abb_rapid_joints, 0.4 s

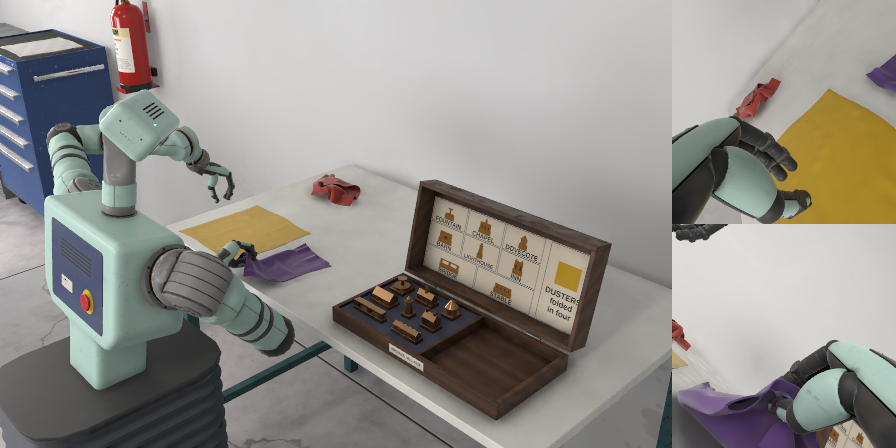R joints 53 2 -79 102 -6 -130 125, 427 110 64, 83 -1 -56, 56 -1 83, 0, tips 14 39 102, 18 47 105, 5 43 103. L joints 66 97 -52 121 91 -69 70, 499 335 139, 0 0 -100, -100 1 0, 20, tips 13 -23 104, 18 -55 105, 3 -56 105. Torso joints 201. Base. Camera -497 -1288 953, 59 68 -43, 75 -66 -3
T_ROB_R: MoveAbsJ [53.4,1.5,-79.1,102.2,-6.5,-130.4,125.4], vmax, fine, tool0;
T_ROB_R: g_MoveTo 0.0;
T_ROB_R: Set_thumb [13.9,39.1,101.9];
T_ROB_R: Set_index [18.0,46.7,104.9];
T_ROB_R: Set_middle [4.6,43.0,102.9];
T_ROB_L: MoveAbsJ [65.9,96.9,-52.4,121.5,90.6,-69.4,70.4], vmax, fine, tool0;
T_ROB_L: g_MoveTo 20.2;
T_ROB_L: Set_thumb [13.2,-22.8,104.4];
T_ROB_L: Set_index [17.8,-55.4,105.4];
T_ROB_L: Set_middle [3.4,-55.8,105.1];
Set_torso [201.3];
Set_base [0.0,0.0,0.0];

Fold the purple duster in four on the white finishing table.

T_ROB_R: MoveAbsJ [56.5,-0.9,-61.1,108.3,11.5,-130.6,110.7], vmax, fine, tool0;
T_ROB_R: Set_thumb [17.2,62.8,87.8];
T_ROB_R: Set_index [16.7,27.3,94.6];
T_ROB_R: Set_middle [3.9,37.5,100.3];
T_ROB_L: MoveAbsJ [65.9,96.7,-52.4,121.5,90.5,-69.5,70.6], vmax, fine, tool0;
T_ROB_L: g_MoveTo 19.9;
T_ROB_L: Set_thumb [13.0,-22.6,104.4];
T_ROB_L: Set_index [17.8,-55.6,104.7];
T_ROB_L: Set_middle [3.4,-56.2,105.1];
